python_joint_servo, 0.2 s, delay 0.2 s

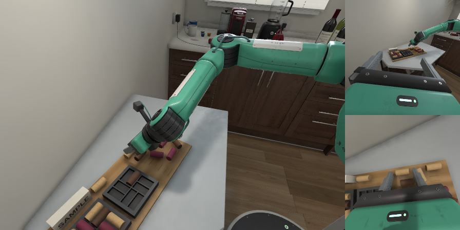R joints 85 21 -103 89 -136 78 100, 725 -97 69, 61 -23 -76, -35 -94 0, 55. L joints -15 38 53 128 114 -73 136, 408 422 295, 68 -72 -13, -73 -67 -12, 110. Torso joints 651. Base. Camera 542 306 554, 10 -77 -63, -99 -16 4
right.servo_j([1.490, 0.371, -1.800, 1.553, -2.369, 1.365, 1.737])
right.gripper.move(0.055)
left.servo_j([-0.257, 0.671, 0.924, 2.229, 1.991, -1.279, 2.374])
left.gripper.move(0.110)
torso.move(0.651)
base.move(0.000, 0.000, 0.000)

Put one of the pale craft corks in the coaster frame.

right.servo_j([1.478, 0.361, -1.802, 1.519, -2.375, 1.345, 1.726])
left.servo_j([-0.256, 0.672, 0.923, 2.228, 1.990, -1.278, 2.374])
